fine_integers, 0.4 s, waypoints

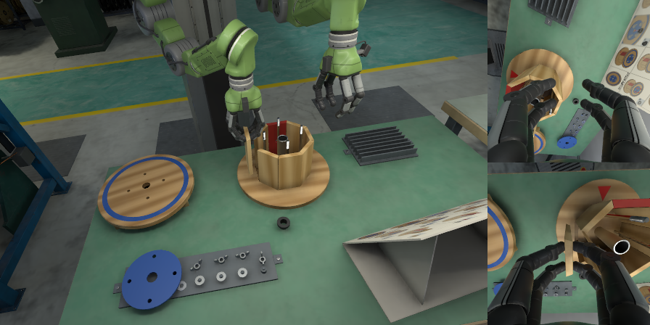R 463 -100 187, 0 0 -100, 29 96 0, 5, tips 18 -10 145, 18 11 146, -18 11 146, -18 -10 145. L 578 105 264, 12 -4 -99, 99 9 12, 40, tips 18 28 146, 18 -28 147, -18 -28 146, -18 28 146. Base. Camera 1041 -330 660, -68 25 -68, 42 90 -9
46316,-10047,18669,4532,31067,-35,519,1833,-1023,14532,1842,1096,14574,-1842,1097,14551,-1842,-1032,14531,57848,10490,26429,20449,22310,850,3964,1836,2778,14629,1842,-2786,14663,-1843,-2776,14614,-1842,2796,14619,0,0,0

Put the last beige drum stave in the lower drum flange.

46781,-8623,18424,4514,31072,41,0,1833,1461,13041,1842,-2599,12075,-1842,-2498,12155,-1842,2472,12329,57418,14948,25572,14443,27763,-1,3992,1836,2812,14603,1842,-2793,14658,-1842,-2827,14597,-1842,2847,14610,10,-4,1
